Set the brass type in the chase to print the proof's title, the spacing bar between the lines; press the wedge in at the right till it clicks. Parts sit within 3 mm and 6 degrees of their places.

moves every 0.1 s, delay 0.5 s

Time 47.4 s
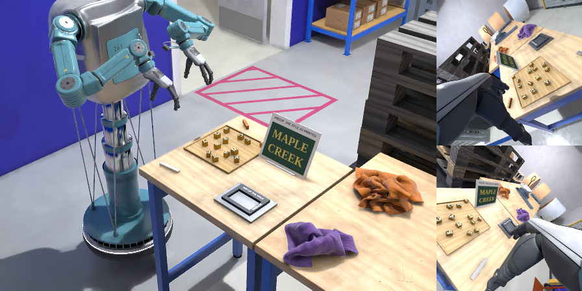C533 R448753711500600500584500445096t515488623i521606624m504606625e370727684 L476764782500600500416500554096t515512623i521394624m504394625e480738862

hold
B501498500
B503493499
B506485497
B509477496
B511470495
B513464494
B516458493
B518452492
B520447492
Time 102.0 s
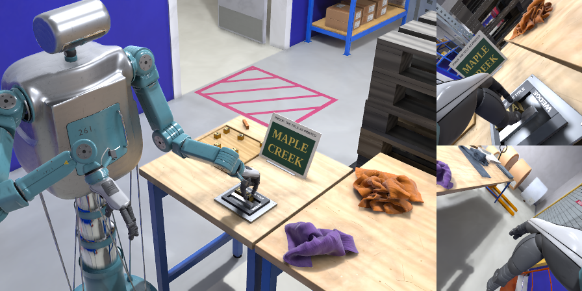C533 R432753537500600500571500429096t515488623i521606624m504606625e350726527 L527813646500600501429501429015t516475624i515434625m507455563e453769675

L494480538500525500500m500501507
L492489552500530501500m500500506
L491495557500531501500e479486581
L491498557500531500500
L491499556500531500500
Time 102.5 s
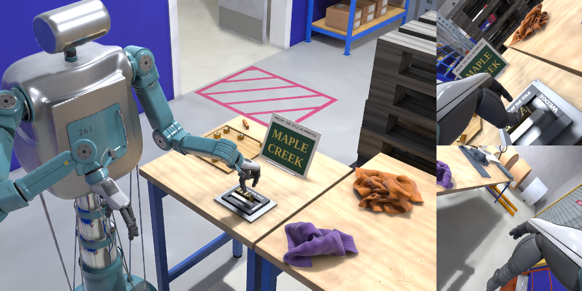C533 R432753537500600500571500429096t515488623i521606624m504606625e350726527 L527802649500600501420501440019t516477624i515430625m507457568e453770682

L490500556500531501500
L490500557500531501500
L490501557499531500500
L490501557499531501500e489438547
L490501554500529501500e494449532
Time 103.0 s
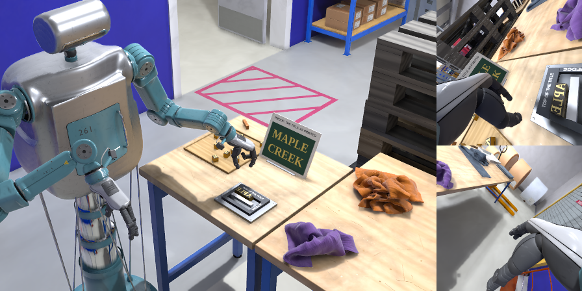C533 R432753537500600500571500429096t515488623i521606624m504606625e350727527 L522799678500600501400501491020t516477624i515429625m507457574e442761722

L492502550500527500500e497464519
L493505545500525500500e498484508
L495513535500523500500e500509496
L496520523499521500500e502524488
L498515510499514500500e503520489
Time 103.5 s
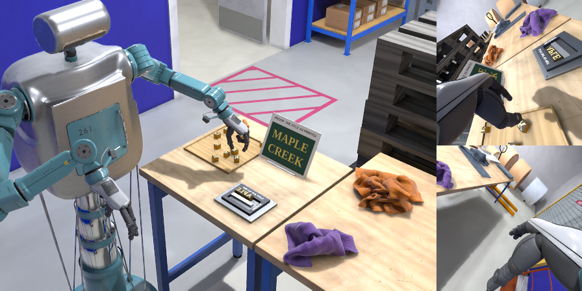C533 R432753537500600500571500429096t515488623i521606624m504606625e350726527 L517799708499600501411499546020t516477624i515429625m507457574e434732749

hold
L499501500
hold
hold
hold
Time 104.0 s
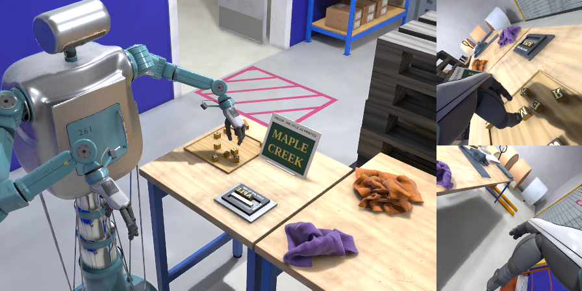C533 R433753537500600500571500429096t515488623i521606624m504606625e350726527 L515806724500600500434500575020t516477624i515429625m507457574e434735748

L500511500
L500521500
L500521500
L500515500t500497500i500502500
L500509500t500498500i500501500
L500505500t500494499i500505499m500500499
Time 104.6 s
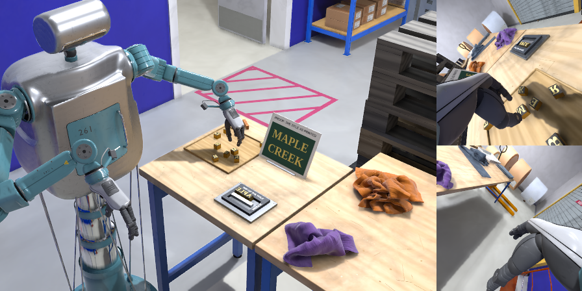C533 R432753537500600500571500429096t515488623i521606624m504606625e350726527 L515807724500600500435500576020t516477624i515429625m507457574e435736747

L500502500t499496500i499503500m500500501
Li499503500
Lt500498501i500503501
L500500500t500497500i500504500
Lt500496500i500505500
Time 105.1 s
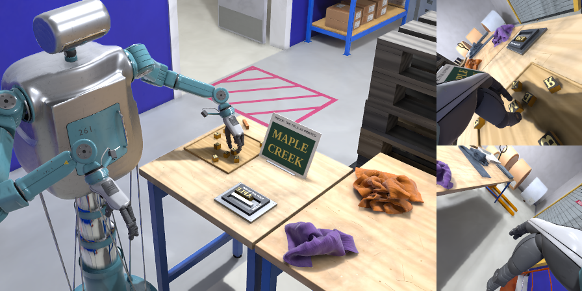C533 R432753537500600500571500429096t515488623i521606624m504606625e350726527 L515815724500600500435500576017t516475624i515430625m507457574e436740745

Lt500495500i500503500
Lt500497499i501504499m500500499
Lt501492498i502508498m500500497
Lt501489496i502512496
L500498500500501500500m500500497
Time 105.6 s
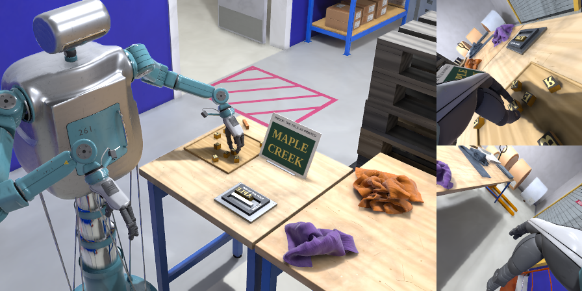C533 R432753537500600500571500429096t515488623i521606624m504606625e350726527 L515815724500600500435500576010t515471624i515435625m507457574e436740745

L500486500t501488497i501512497m500500497
L501472497500503500500m500500497
L503466485500512500500m500500497
L506467470500521500500m500500497
L509477456500525500500e526501496
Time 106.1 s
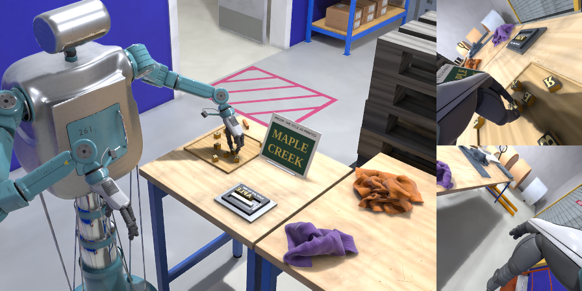C533 R432753537500600500571500429096t515488623i521606624m504606625e350727527 L515815724500600500435500576008t515470624i516436625m507457572e436740745

L511488448500526500500m500500497
L512495444500526500500
L512498443500526500500m500500497
L512500443499526500500
L511500444499526501500
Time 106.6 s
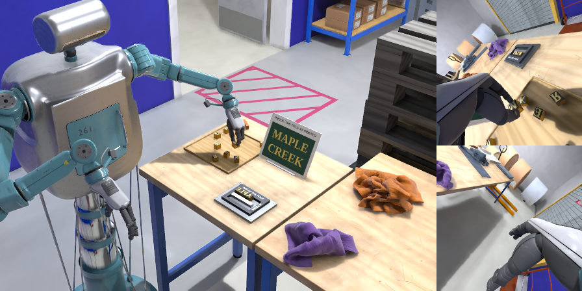C533 R432753537500600500571500429096t515488623i521606624m504606625e350726527 L517800713500600501456500590008t515469624i515436626m507457567e442735747

L511500445500526500500m500499499
L511499446500525500500
L511499447499525500500
L511499447499525500500
L511501444499525500500
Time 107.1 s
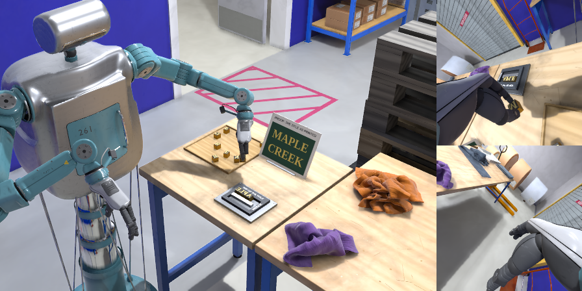C533 R432753537500600500571500429096t515488623i521606624m504606625e350727527 L523799683500600500503500600008t515469624i515436626m507457564e465736737

L512503443500525500500
L510509453500523499500
L507515468499520499500
L503513484499513499500
L501505494
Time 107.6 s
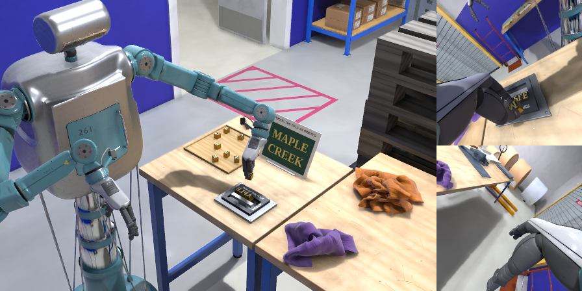C533 R432753537500600500571500429096t515488623i521606624m504606625e350727527 L528800655499600501548500588009t515469624i515436626m507456563e485740712

hold
L500500500
hold
L500503500
L500511501
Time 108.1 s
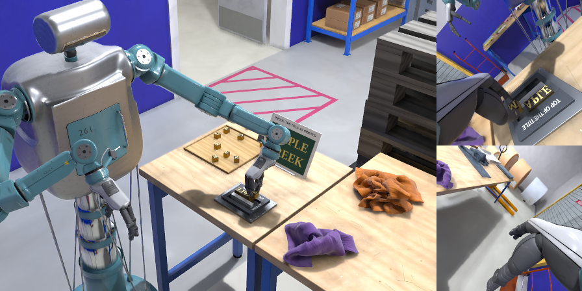C533 R433753537500600500571500429096t515488623i521606624m504606625e350727527 L531805640500600500571500570009t515469624i515436626m507456563e492741688

L500516501
L500515501501500500500
L500510501
L499505502
L499502503
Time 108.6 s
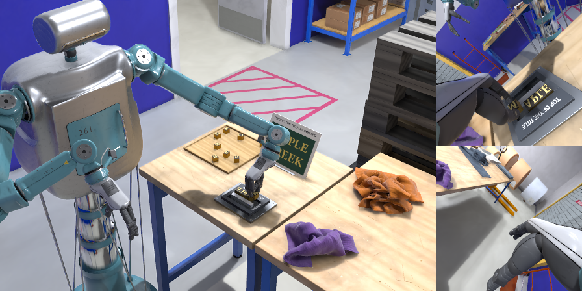C533 R432753537500600500571500429096t515488623i521606624m504606625e350727527 L531807640501600500571500571009t515469624i515436626m507456563e492741687

L500501503
L500500503
hold
hold
Lt501491497i502511497
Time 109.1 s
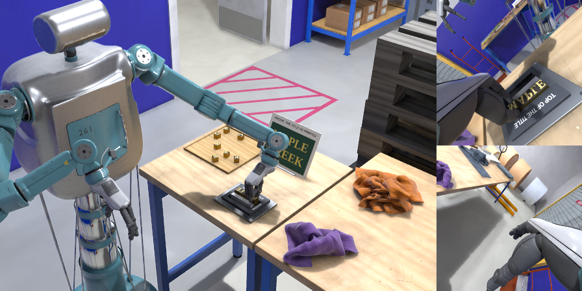C533 R432753537500600500571500429096t515488623i521606624m504606625e350727527 L531812641501600501571499571009t515469624i515436626m507456563e491742685

Lt501496499i501505499
Lt500501500i500499500
Lt500501500
Lt500502500i500499500
Lt500503500i500498500
Lt500504500i500497500
Li500497499
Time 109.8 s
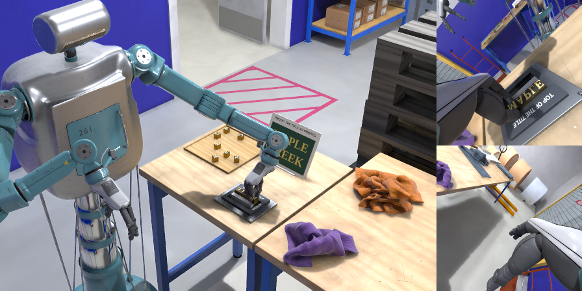C533 R432753537500600500571500429096t515488623i521606624m504606625e350727527 L531812642501600501571499571009t515469624i515435626m507456563e491742686

Li500499500m500500502
Lm500501506
Li500501500m499502507
L500496499m499501507
L500490500t500501500m499500505
